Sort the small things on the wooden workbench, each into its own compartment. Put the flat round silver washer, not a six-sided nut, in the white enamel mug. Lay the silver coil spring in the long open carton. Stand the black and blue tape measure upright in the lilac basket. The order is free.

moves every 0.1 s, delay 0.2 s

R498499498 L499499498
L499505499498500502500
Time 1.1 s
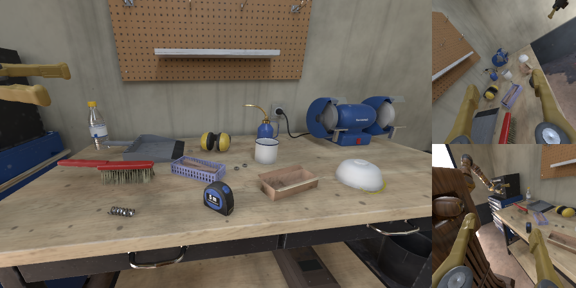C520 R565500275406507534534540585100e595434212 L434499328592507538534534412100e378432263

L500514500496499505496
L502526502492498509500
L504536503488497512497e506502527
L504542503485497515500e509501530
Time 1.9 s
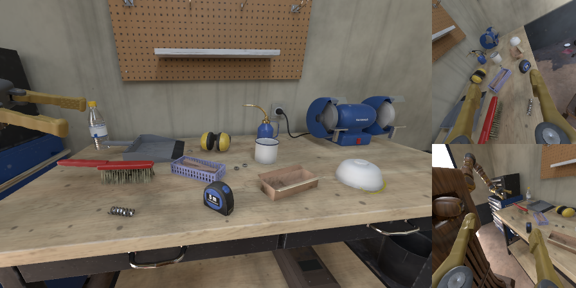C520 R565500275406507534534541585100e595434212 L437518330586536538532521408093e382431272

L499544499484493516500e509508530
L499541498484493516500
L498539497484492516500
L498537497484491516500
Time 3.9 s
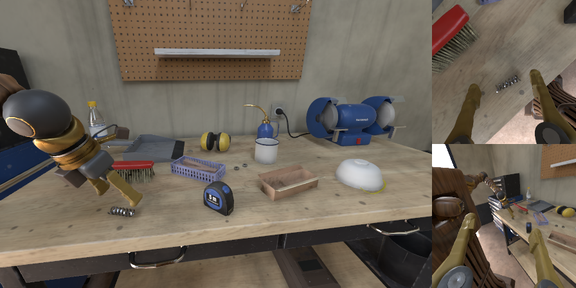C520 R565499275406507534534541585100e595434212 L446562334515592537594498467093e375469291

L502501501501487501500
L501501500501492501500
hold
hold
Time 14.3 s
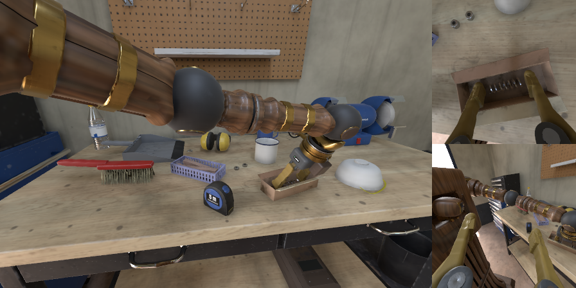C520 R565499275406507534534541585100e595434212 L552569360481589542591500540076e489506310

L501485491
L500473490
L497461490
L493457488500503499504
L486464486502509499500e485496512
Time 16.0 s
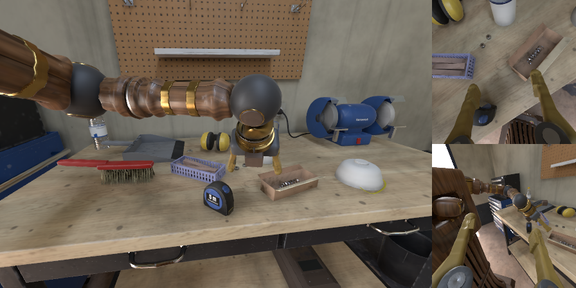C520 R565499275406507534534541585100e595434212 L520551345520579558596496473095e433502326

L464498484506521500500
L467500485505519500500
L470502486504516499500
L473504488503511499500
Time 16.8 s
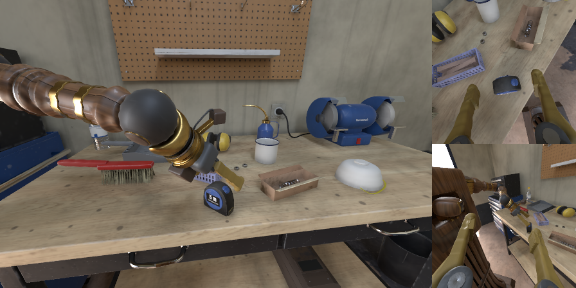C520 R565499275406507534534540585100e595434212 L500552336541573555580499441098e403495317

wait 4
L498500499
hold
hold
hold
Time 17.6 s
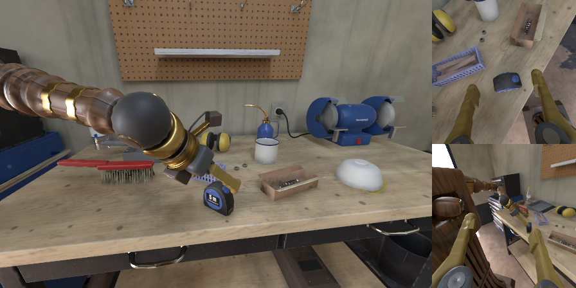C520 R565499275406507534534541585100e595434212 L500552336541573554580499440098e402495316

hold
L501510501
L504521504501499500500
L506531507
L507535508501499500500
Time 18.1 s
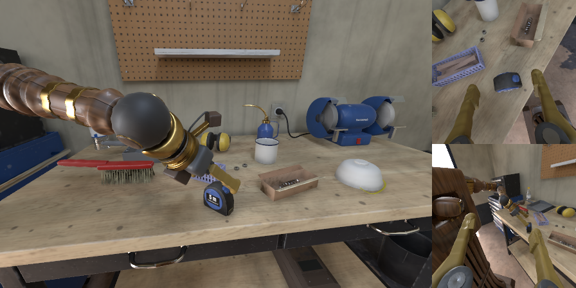C520 R565499275406507534534540585100e595434212 L500554337541573555580499440098e403496317

L506531507501499500500
L504524505
L502514502501500500500
hold
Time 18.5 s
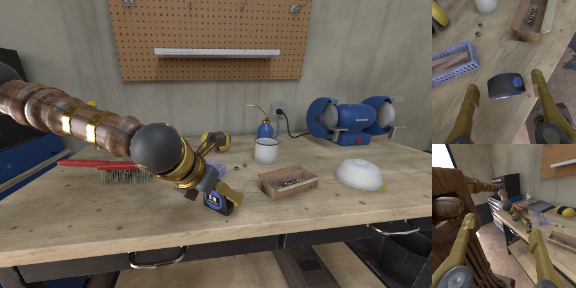C520 R565499275406507534534541585100e595434212 L502565340541572556581500441098e407502318

hold
L499500499500500500466
hold
hold
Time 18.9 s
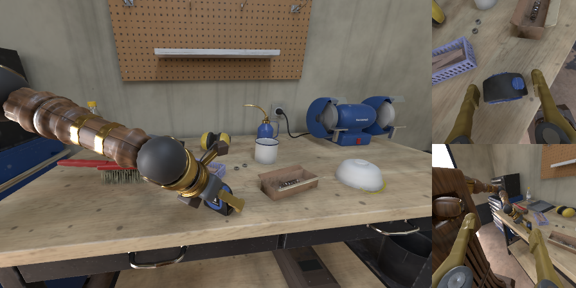C520 R565499275406507534534540585100e595434212 L503567341541572556581500441098e408502318

L499499498
hold
hold
L499499498500500500492
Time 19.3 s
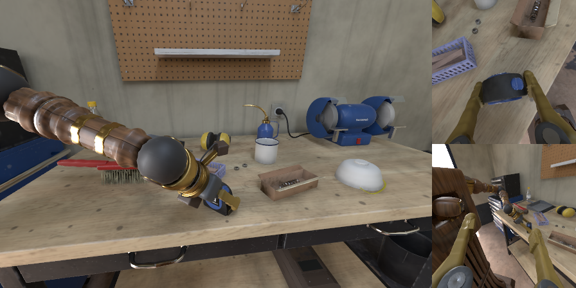C520 R565499275406507534534541585100e595434212 L503568341540572556581500441072e408502318

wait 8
L497488500
L496477503501499500500
L494465509
L491461515500498500500e497486502
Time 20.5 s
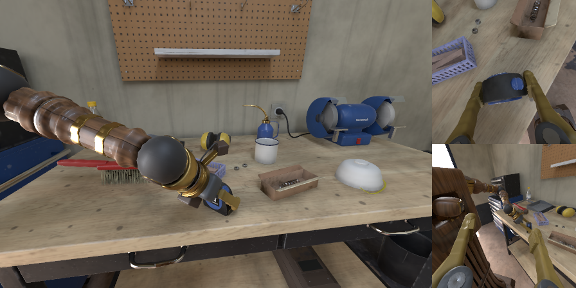C520 R565499275406507534534541585100e595434212 L503566341540572556581500442071e407501318

L486464527500497500500
L481473538500495500500
L476484548501494500500
L475493552501494500500
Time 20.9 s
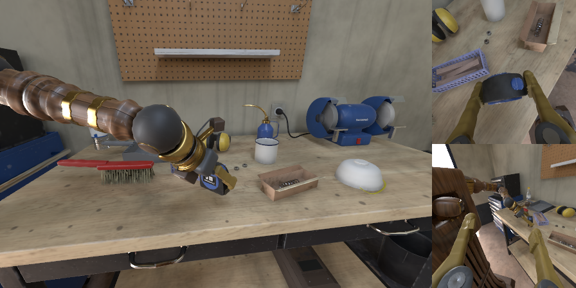C520 R565499275406507534534541585100e595434212 L500554348539572557583500444071e402494317

L474498553501493500500
L474501551501493500500
L477503545501494500500
L480506538500495500500
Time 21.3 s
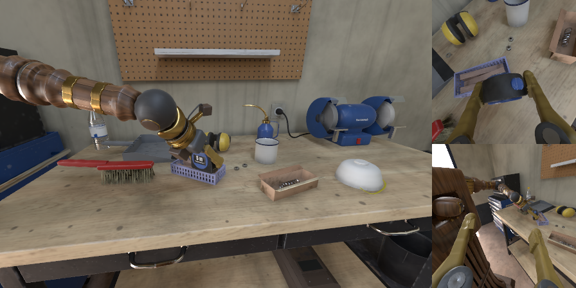C520 R565500275406507534534541585100e595434212 L491552366534572560587500450071e398491315

L485509527
L489510518
L493507509
hold
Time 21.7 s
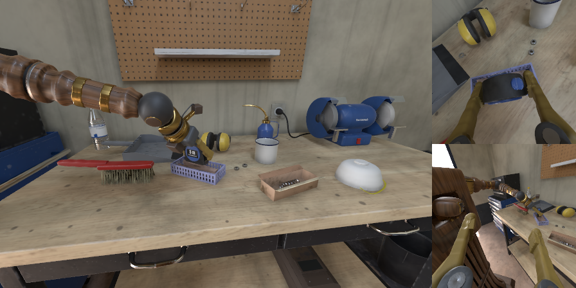C520 R565499275406507534534541585100e595434212 L485554379531572562589500455071e398490315

L498500499
hold
hold
hold
hold
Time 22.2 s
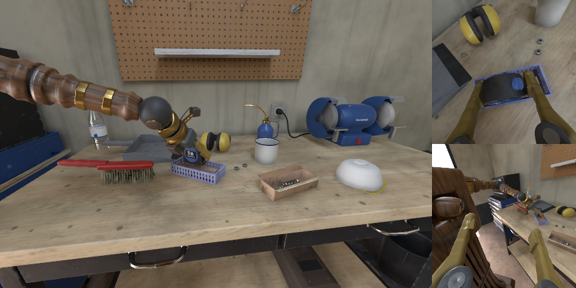C520 R565499275406507534534541585100e595434212 L484556381531572562589500455071e399491315

L499501498
L500503498
L500505498
L500505497
L500505497
L500504497500500499500
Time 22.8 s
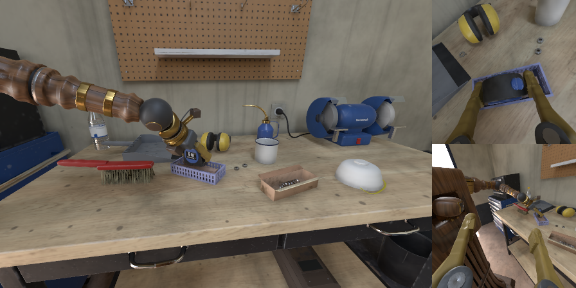C520 R565500275406507534534541585100e595434212 L485557381531572562589500455071e399491316

L499504498
L499505498
L498506498
L499506498
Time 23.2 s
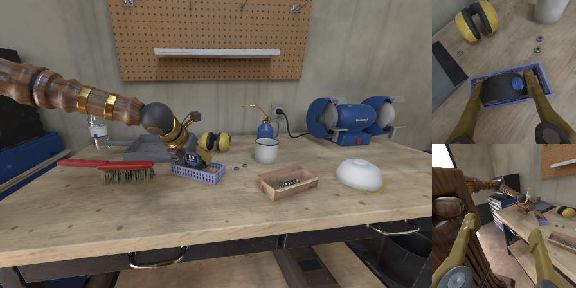C520 R565499275406507534534541585100e595434212 L485559380532572562589500455071e400492316

L499506498
L499506498
R498499498 L499498498
hold
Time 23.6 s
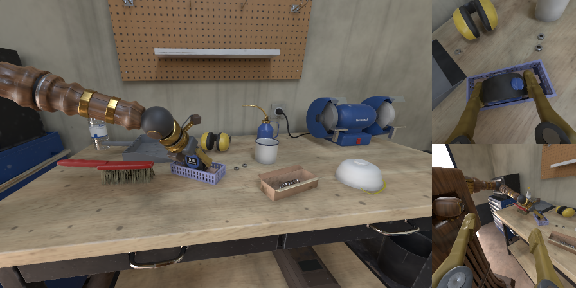C520 R565499275406507534534540585100e595434212 L485561381531572562589500455071e400493316

hold
hold
hold
hold
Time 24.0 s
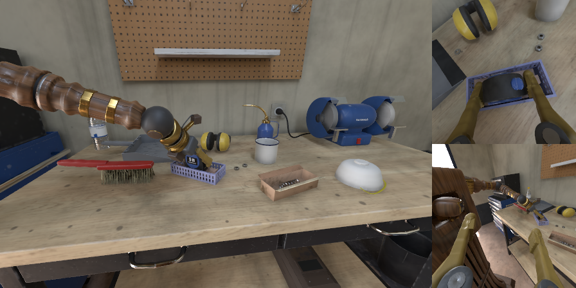C520 R565499275406507534534541585100e595434212 L485561380532572562589500455071e400492316

L498499498
hold
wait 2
L499500498500500500526
hold
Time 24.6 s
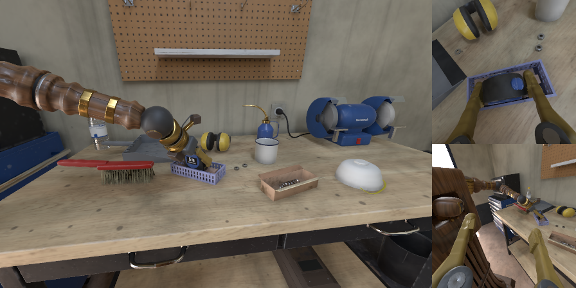C520 R565499275406507534534541585100e595434212 L485561380532572562589500455071e400492316

hold
hold
L498498498
L497488495
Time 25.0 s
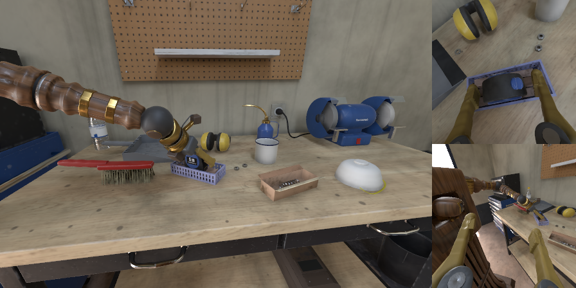C520 R565499275406507534534540585100e595434212 L485561380532572562589499455098e400492316

L495475491499499501500
L492461488498499502500
L488454488496500503475
L477460500492500504500
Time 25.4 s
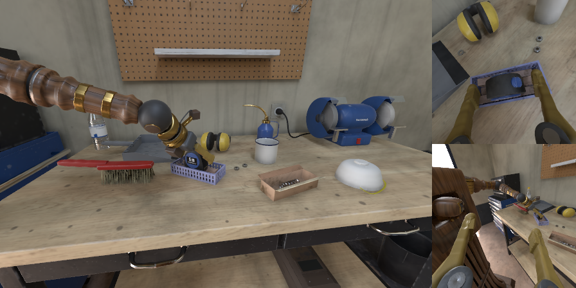C520 R565499275406507534534541585100e595434212 L484554378531573561590500456098e397489315

L465472514488500506460
L455487528485500507463
L451499535484500508460
L452514535484500508474
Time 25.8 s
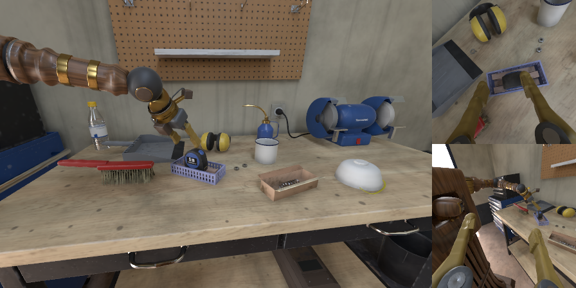C520 R565499275406507534534540585100e595434212 L474544382525581552590501456044e393484312

L459527530486500507476e529511519
L473539519491500505500e530518518
L487546508
L496544500
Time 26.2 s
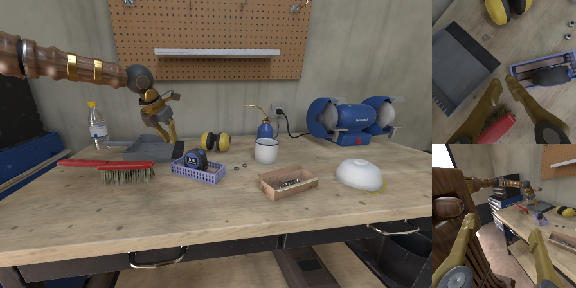C520 R565499275406507534534541585100e595434212 L459551393519591537590500455009e396485314

L499537498
L500529497
L499523498
L499515498
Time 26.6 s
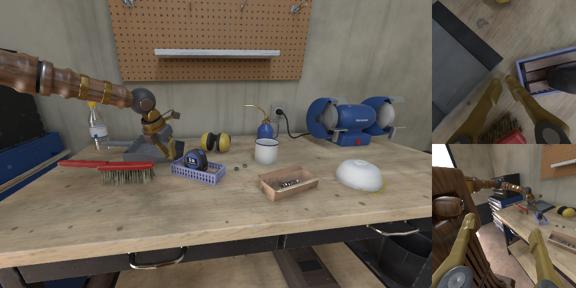C520 R565500275406507534534541585100e595434212 L459565394518591537590500456009e399489316

hold
hold
hold
L504499495
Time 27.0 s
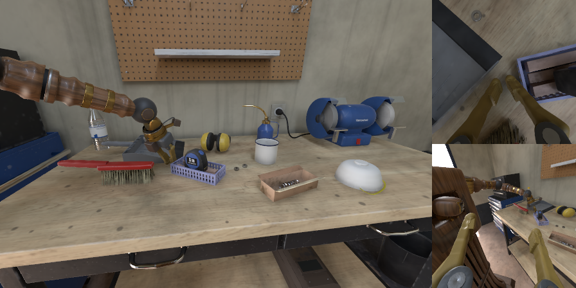C520 R565500275406507534534541585100e595434212 L459569394518591537590501456009e400491317

L509499493
L513499491
L514499490
L515499490
L515499490
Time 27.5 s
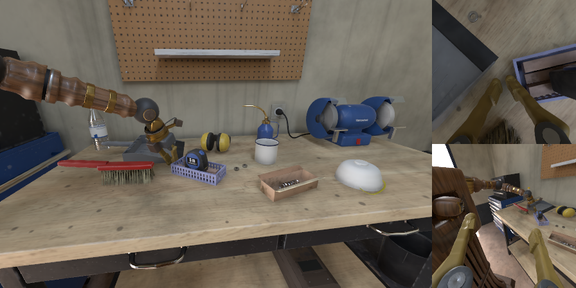C520 R565500275406507534534541585100e595434212 L462569392517591537590501456009e401491317

L514499491
L513499491
L508499494
hold
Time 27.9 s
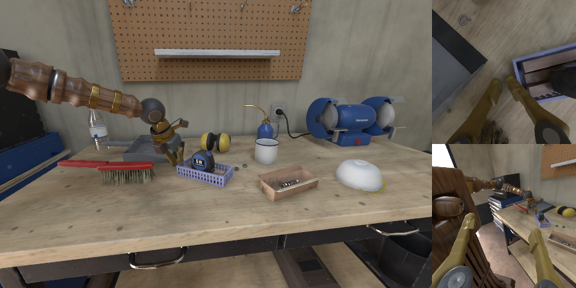C520 R565500275406507534534541585100e595434212 L467569389518591537590501456009e403491318

hold
hold
L498489500
L497478503
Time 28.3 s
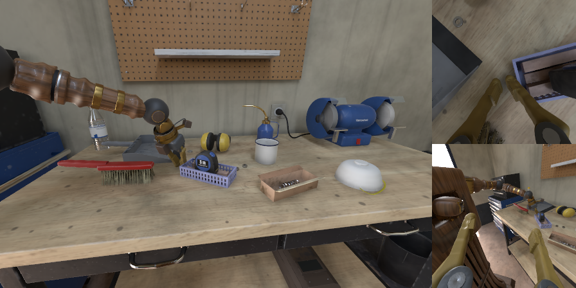C520 R565500275406507534534541585100e595434212 L469569389518591537590501456009e403491318

L495465508
L494458512
L494458518502497499500
L496462525505494499500
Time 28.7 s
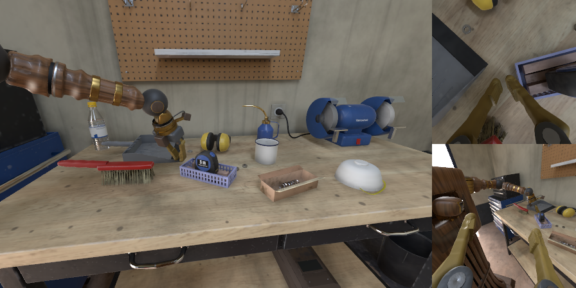C520 R565500275406507534534540585100e595434212 L468560391518591537590501456009e402488318

L498470532508489498500
L500476538511486498500
L501481543513484498500e540510518
L502483545513483498500e545511518
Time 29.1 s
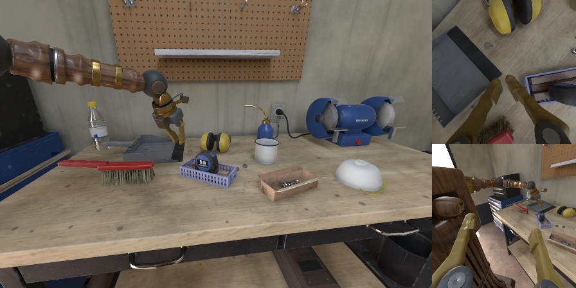C520 R565500275406507534534541585100e595434212 L467549402515588545594502465009e405486320

L502485545513483497500
L502485544514483497500
L501485544514483497500
L501485543514483498500
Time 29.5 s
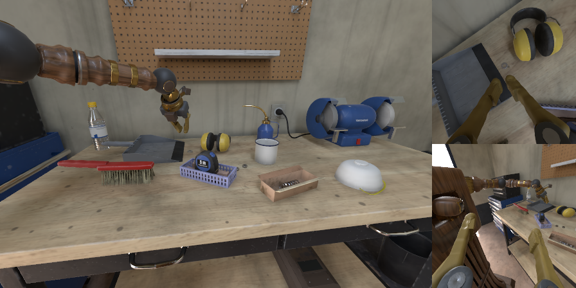C520 R565500275406507534534541585100e595434212 L468544418507580560599503485009e414488324

L501486539513485498500
L501487533511486498500
L501489524509490499500
L502492514507493499500
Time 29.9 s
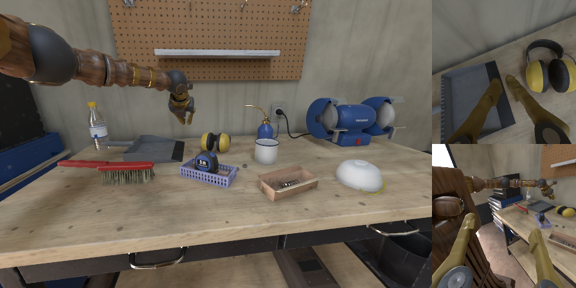C520 R565500275406507534534541585100e595434212 L468539434497570571600501504009e427489327

L501495505
hold
hold
L500498493501500500500
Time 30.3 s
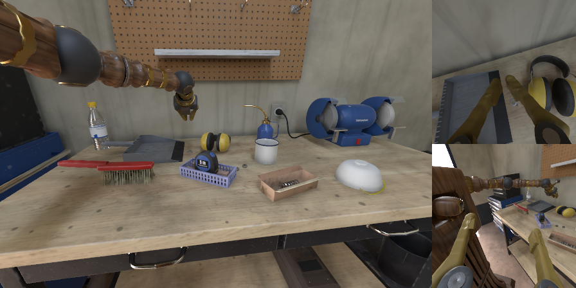C520 R565500275406507534534541585100e595434212 L469537439492566575599500510009e435489329

hold
hold
hold
R499501498e503516510 L501500492e529508501
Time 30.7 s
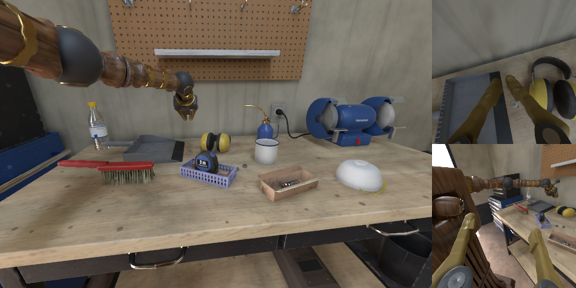C520 R565500275406507534534541585100e595434212 L469537439492566575599500511009e435489329

R499506498e503521510 L501505492e529513501
R499514498e503529510 L500514493e529521501
R499523499e503536511 L500522493e530528501
R499530499e504542513 L499529494500500500500e531532501
R499531499e504543513 L498529494e531534501
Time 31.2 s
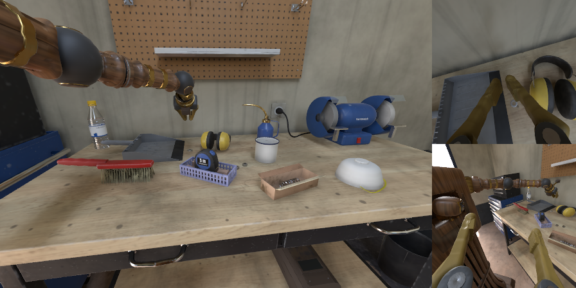C520 R565500275406507534534540585100e595435212 L469537439492566575599500511009e435490329

R499528498e503541511 L498526493e530533501
R499526498e503539511 L498525493e528532500
R499525498e503538510 L499524493e528530500
R499525498e503538510 L499524493e528530501
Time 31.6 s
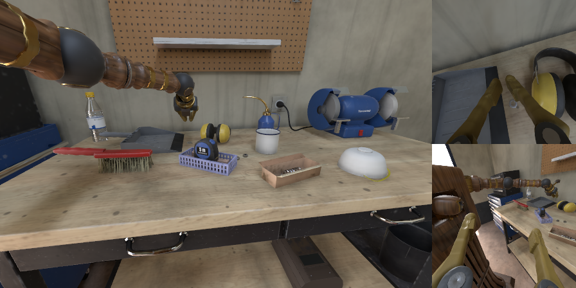C520 R565501275406507534534541585100e596436213 L469539440492566575599500511009e436491329

R499524499e502538510 L499522493e527530501
R499524498e502538510 L499523493e527531500
R499522498e502537509 L498521493e526530501
R499517498e501532508 L498516494e525527501
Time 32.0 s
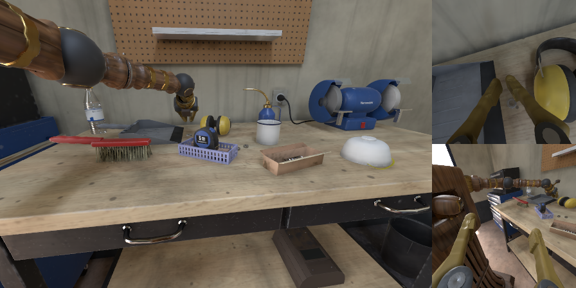C520 R565501275406507534534541585100e596436213 L469539440492566575599500511009e436491329

R499509499
hold
hold
hold
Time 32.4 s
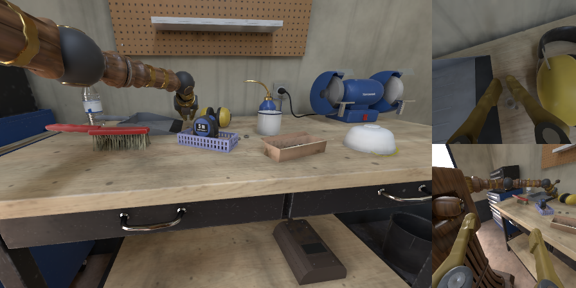C520 R565499275406507534534541585100e595434212 L469537440492566575599500511009e436489329

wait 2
L499499493
L499504492
L499509492
L499512492
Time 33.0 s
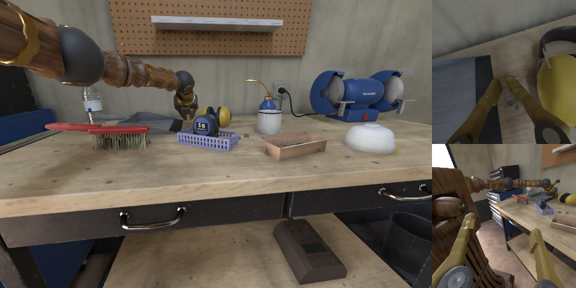C520 R565499275406507534534540585100e595434212 L469537440492566575599500511009e436489329

L499512492501500500500
L500509492
L499507492
L499504491500501500500
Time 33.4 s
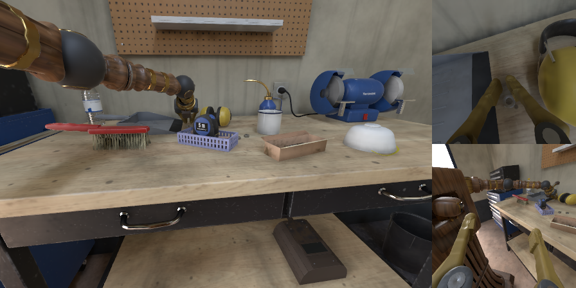C520 R565500275406507534534541585100e595434212 L469541439492565575599500511009e436491329

L500502488499502500500
L501501485499504500500
L501501483498504500500
L501501482498505500500
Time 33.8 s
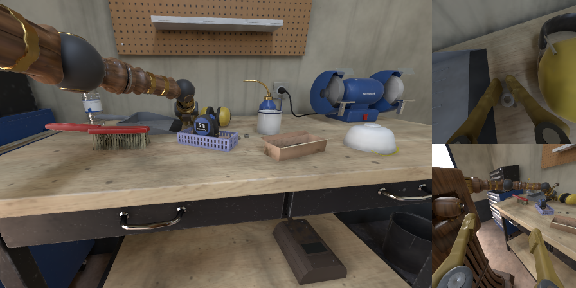C520 R565500275406507534534541585100e595434212 L470543438493565576600500510009e434491328

L502501480497506500500
L503501477497508500500
L504501474496509500500
L505502470495509500500
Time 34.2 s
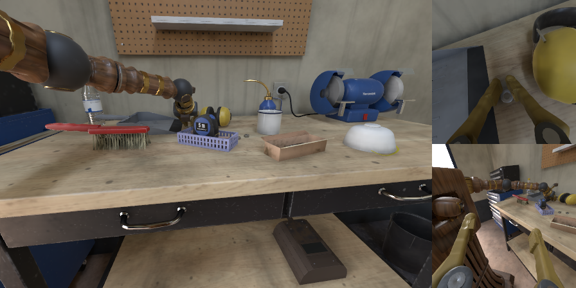C520 R565500275406507534534541585100e595434212 L471543433497566575600500504009e427490328

L505502468494508500500
L505502468494509501500
L505502468493510501500
L503502468493512501500
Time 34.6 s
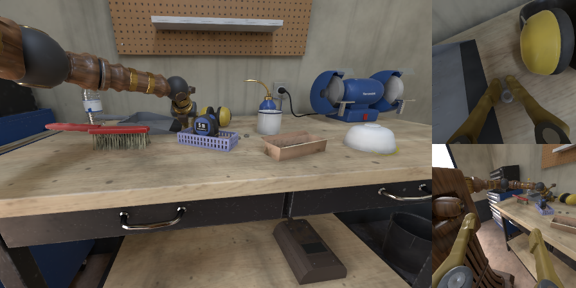C520 R565500275406507534534541585100e595434212 L473543425505570571600500494009e418489325

L501502467492513501500
L497502466491512502500
L494502466490510502500
L491502468489507503500
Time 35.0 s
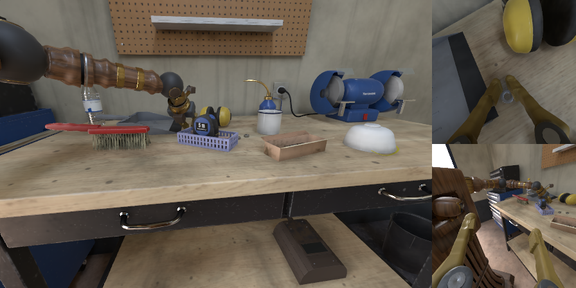C520 R565500275406507534534541585100e595434212 L474543415513575565598500480009e411487323

L489502471489504503500
L489502476491502503500
L491502482493501502500
L493502488
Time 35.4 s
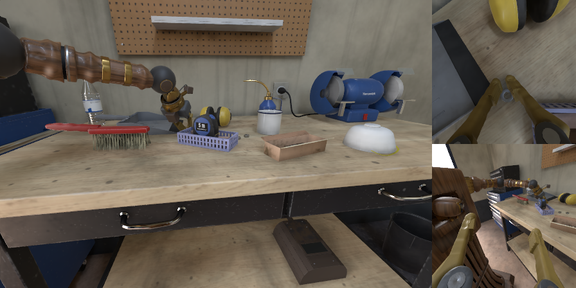C520 R565500275406507534534541585100e595434212 L472543405516582554596500473009e406485321

hold
hold
hold
L496502495497499501500
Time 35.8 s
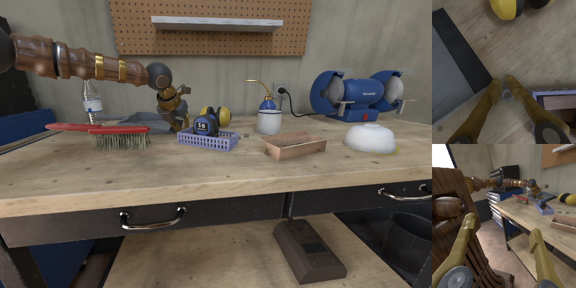C520 R565500275406507534534541585100e595434212 L470544402515585551596500472009e405484320

L493502491496497501500
L490502486494494502500
L487503483493490502500
L486503481492486502500
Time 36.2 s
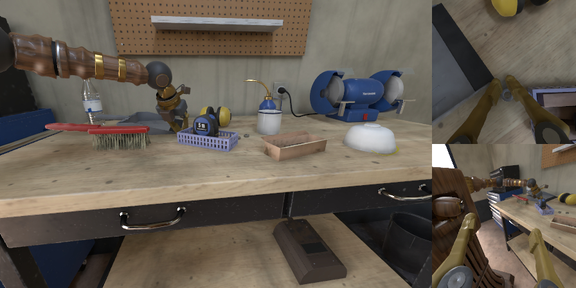C520 R565500275406507534534541585100e595434212 L469544400513587548597500475009e404484320

L485503480492482501500
L486503477493479501500e513507506
L486502475495478500500e510505505
L488502475498477500500e510505505
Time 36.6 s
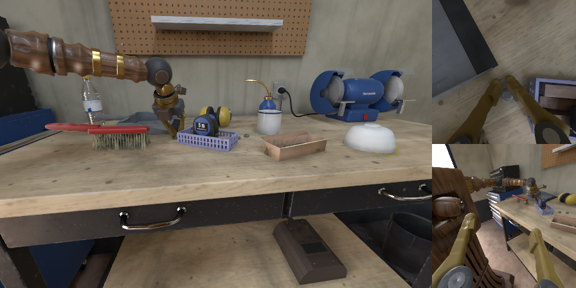C520 R565500275406507534534541585100e595434212 L465544394503591542600500493009e403484319

L489502474500477500500
L491502474503477501500
L493502474504477501500
L495502476505477502500
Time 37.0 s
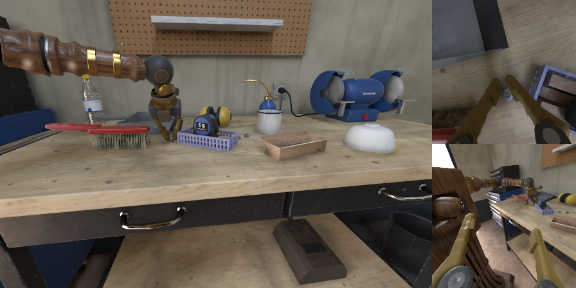C520 R565499275406507534534540585100e595434213 L462544386492590542598500519009e401484318

L497502475505478502500
L500502474505479503500
L502502473507482503500
L507502471508486505500
